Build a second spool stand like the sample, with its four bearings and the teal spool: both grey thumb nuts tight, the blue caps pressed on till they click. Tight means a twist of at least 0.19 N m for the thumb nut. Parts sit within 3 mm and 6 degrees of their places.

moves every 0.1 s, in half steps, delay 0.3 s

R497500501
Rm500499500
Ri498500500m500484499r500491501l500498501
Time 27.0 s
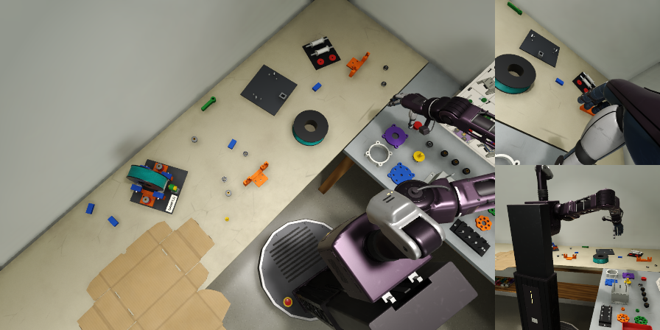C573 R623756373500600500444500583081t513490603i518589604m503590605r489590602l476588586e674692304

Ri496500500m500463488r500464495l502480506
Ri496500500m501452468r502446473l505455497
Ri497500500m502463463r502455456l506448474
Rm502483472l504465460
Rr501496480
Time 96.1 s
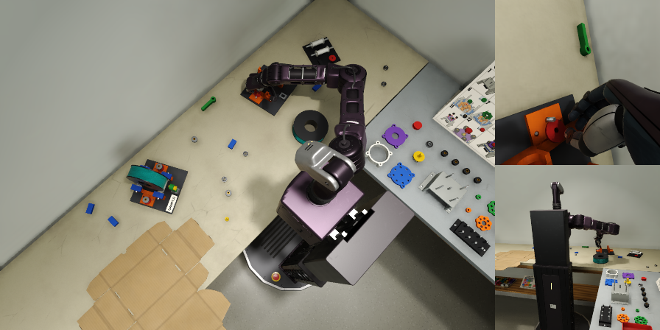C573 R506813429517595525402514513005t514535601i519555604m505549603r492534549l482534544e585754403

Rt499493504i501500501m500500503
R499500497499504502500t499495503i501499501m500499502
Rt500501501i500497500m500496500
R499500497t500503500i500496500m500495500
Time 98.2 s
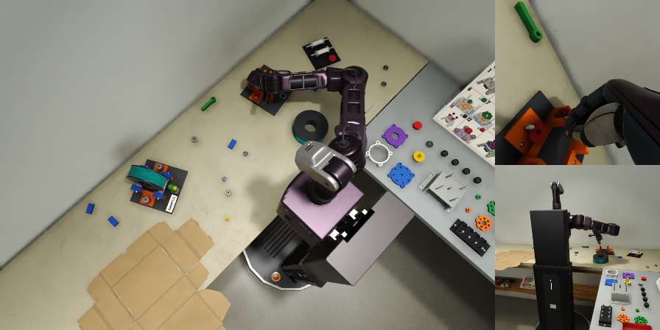C573 R507805429517595526418500557000t513537604i520545605m506542606r492535551l482534546e586755402

Rt499468502i497535501m499489469r500500502
Rt498464499i494535497m500497462r500499504l500499503
Rt501472497m501503475r500499504l500499503
Rt500480496i495514496
Rt501489497m501502497
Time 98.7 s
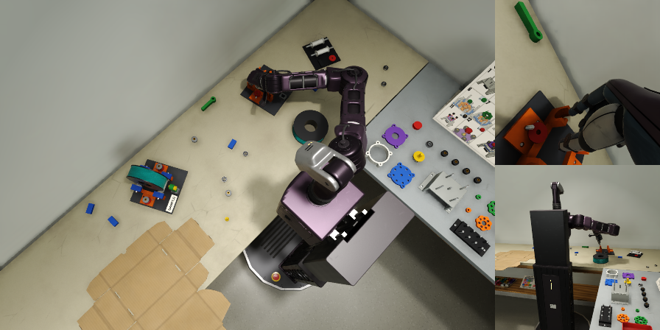C573 R507805429517595526418500557023t512515608i519571609m504531582r492535552l482534547e586755402

Rm500502498
hold
Rm500501499
hold
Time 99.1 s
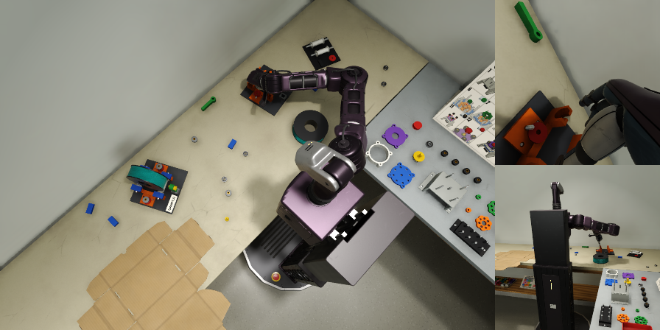C573 R507805429517595526418500557058t513491604i513588604m505535564r492534556l482533549e586755402

Rt500516501i500490501
Rt500517501i500488501
Rt500515501i500487501
Rt500513500i500488500
Rt500507500i500487500
Rt500507500
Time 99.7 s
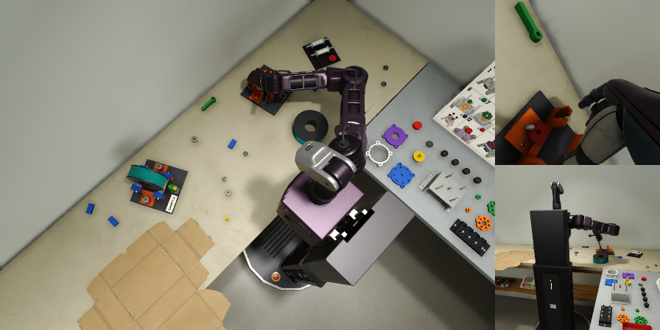C573 R507805429517595525418500557045t513501604i513580605m505537563r492534556l482533549e586755402

hold
Ri500498500
Rt500499500i500498500
Rt500505499i500493499m500500499r500500499
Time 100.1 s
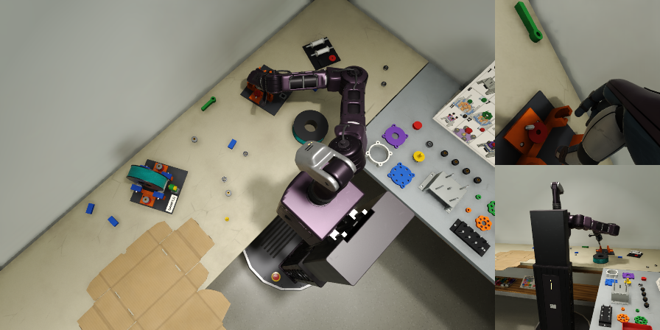C573 R507805429517595525418500557028t513512604i513567605m505537563r492534556l482533549e586755402

Rt500502500i500498500
Rt500501500i500501500m499500500r499500500
Rm500500501
Rr500500501
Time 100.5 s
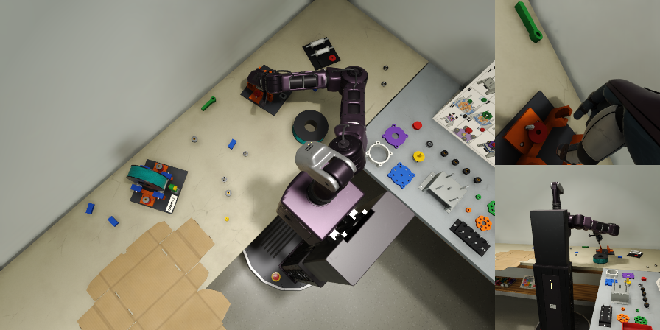C573 R507805429517595525418500557021t513515604i513561605m505537562r492534555l482533549e586755402

hold
R499500497
R496522492
R491548485
R495560489
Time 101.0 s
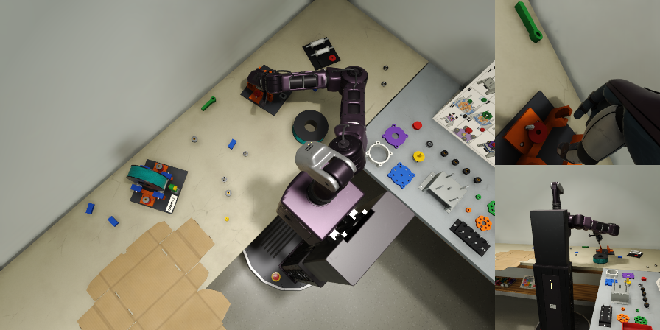C573 R507805429517595526418500557022t513515604i513563605m505537563r492534556l482533550e586755402

R501558498
R504548505
R506536506
R502520504
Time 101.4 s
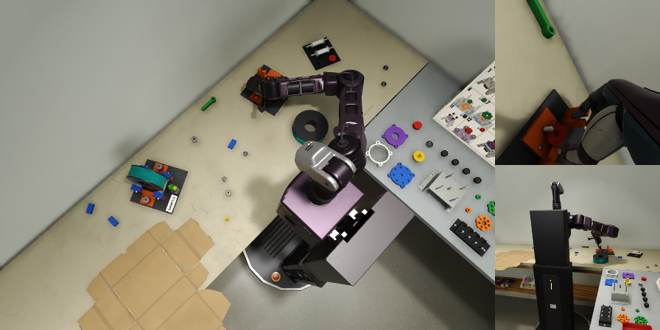C573 R506813427518595525418500557022t513515604i513563605m505537563r492534556l482533550e584759401

R500506500
hold
hold
Ri500496500
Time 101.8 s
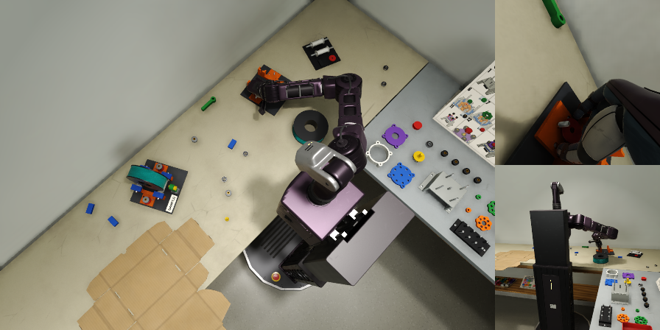C573 R507821429517595526418500557023t513515604i513563605m505537563r492534556l482533550e584762400

hold
Ri500496500
Ri500496500
Ri500496500
Ri500498500
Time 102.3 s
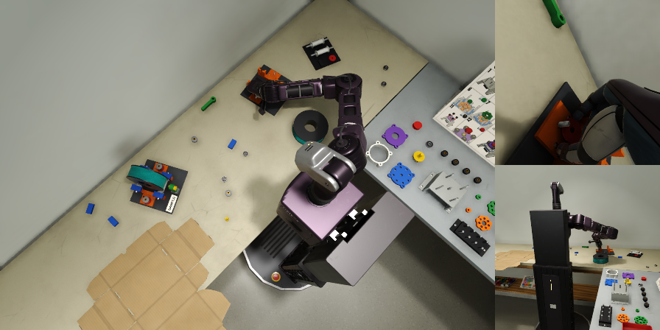C573 R507821429517595526418500557021t513515604i513560605m505537563r492534556l482533550e584762400

Rt500505499i500497499m500500499r500500499
Rt501508499i501493498m500500498r500500498l501500499
Rt501509499m500500497r500500497l501500498
Rt501508499i501493499
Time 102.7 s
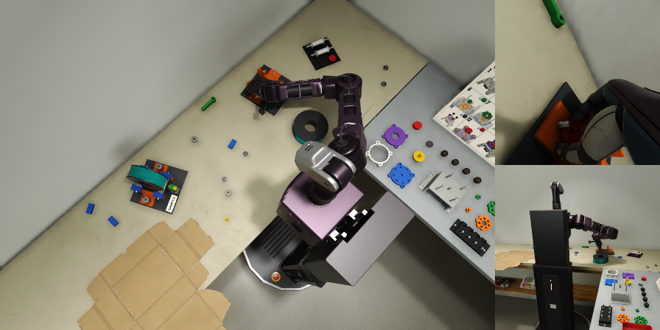C573 R507821429517595526418500557021t513515604i513559605m505536563r492534556l482533550e584762400

Rt500509499i500493499m500500497r500500497l500500498
Rt501510498i501491498l500500498
Rt500512498i501490497m500500497r500500498
R500498500499500502500i502489497r500500498l501501498
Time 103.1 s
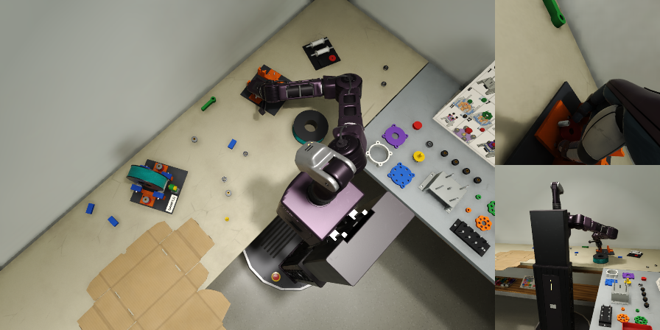C573 R507821429518595526418500557016t513518604i513556605m505537560r492533553l482533548e584762400

R499482497495500504500m500500497r500500498
R501466496491500506500r500500498l500501498
R498466492483500511500t500508498i500493498m500500498r500501498
R497478491478498515500t501504499i499498500m500500498
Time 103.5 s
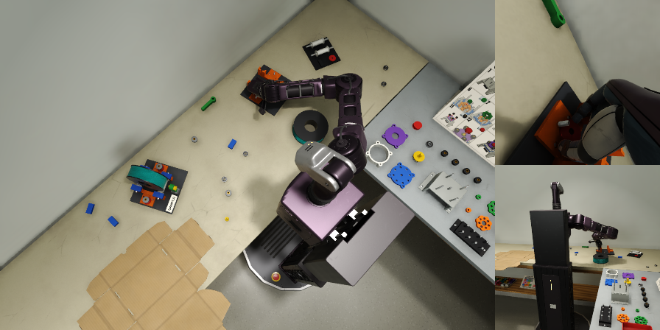C573 R507821429517595525418500557015t513518604i513555605m505537557r492533551l482533546e584762400

R495488489477500516500t502502499i499500500m500501499
R497494491480500516500t502502500r499501500e516486501
R499498490482500512500t502504500i501496500m500500501l500500501
R500498493485500512500t501504500m500500502r500501501
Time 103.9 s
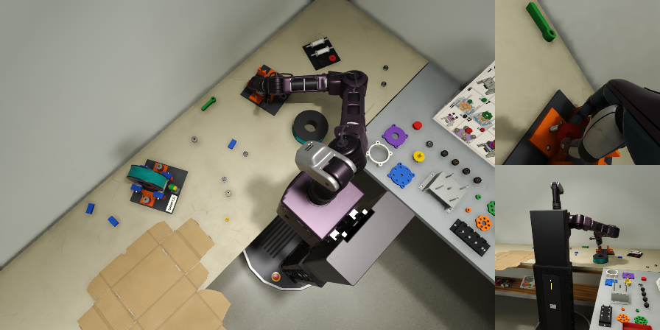C573 R506815427509599513418500557010t512522604i513552604m505537554r492534548l482534544e587759401

R497498493490500508500t500504499i501496499
R498498496496500502500t499501501i499500501m500499508r500499507l500499506
R499498497t499502501i499499501
hold
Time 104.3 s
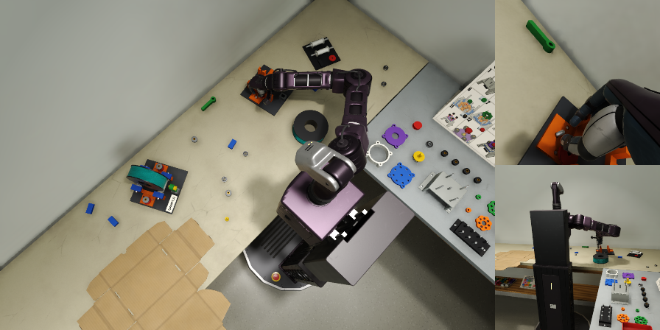C573 R506815425500600501418499557006t514525604i514550605m505537555r492535549l482534545e590757401

Rt500504500i501495500
Rt500505500i501495500
Rt500505500i501495500
hold
